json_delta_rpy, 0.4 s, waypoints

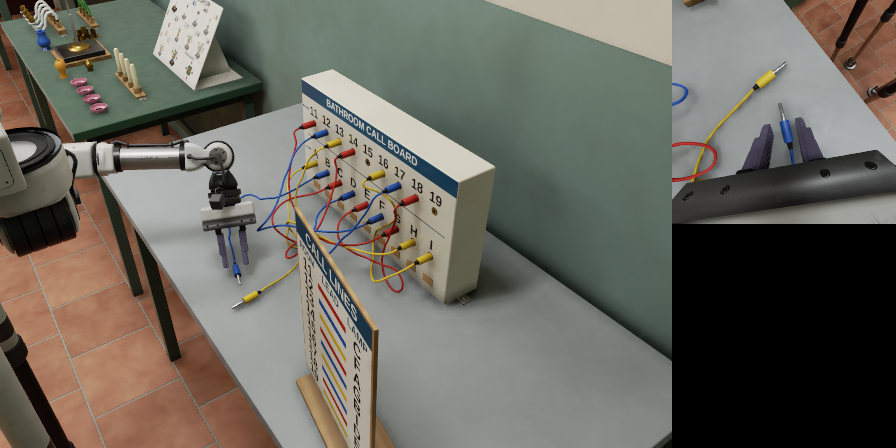R 576 102 36, -19 -51 -84, -94 34 1, 32. Base. Camera 205 -852 885, 44 66 -60, 83 -56 -2

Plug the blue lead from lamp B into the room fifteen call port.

{"arm": {"position": {"x": 0.4, "y": 4.2, "z": -18.2}, "rotation": {"roll": -1.5, "pitch": 0.6, "yaw": 2.6}}, "base": {"forward": 0.2, "left": 0.0, "turn_left": 0.0}}
